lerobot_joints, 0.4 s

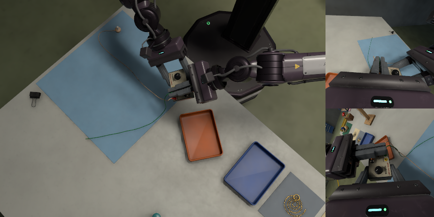R joints 56 43 -69 97 -45 0 -77, 538 -12 153, 23 72 -65, 50 -67 -55, 60. L joints 67 44 -89 101 -16 -16 -91, 591 -1 171, 57 -62 -54, -64 -74 18, 4. Torso joints 739. Camera 882 152 1060, -25 -16 -95, -57 82 1
{"right_j1.pos": 56.3, "right_j2.pos": 43.5, "right_j3.pos": -69.4, "right_j4.pos": 96.6, "right_j5.pos": -44.8, "right_j6.pos": 0.3, "right_j7.pos": -76.5, "right_grip.pos": 54, "left_j1.pos": 66.6, "left_j2.pos": 43.7, "left_j3.pos": -89.4, "left_j4.pos": 100.9, "left_j5.pos": -16.5, "left_j6.pos": -16.4, "left_j7.pos": -91.0, "left_grip.pos": 3, "t1.pos": 738.6}

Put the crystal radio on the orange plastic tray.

{"right_j1.pos": 56.1, "right_j2.pos": 43.5, "right_j3.pos": -69.3, "right_j4.pos": 96.7, "right_j5.pos": -44.5, "right_j6.pos": 0.4, "right_j7.pos": -76.6, "right_grip.pos": 45, "left_j1.pos": 66.8, "left_j2.pos": 43.6, "left_j3.pos": -89.4, "left_j4.pos": 100.6, "left_j5.pos": -17.3, "left_j6.pos": -15.8, "left_j7.pos": -90.8, "left_grip.pos": 0, "t1.pos": 738.6}
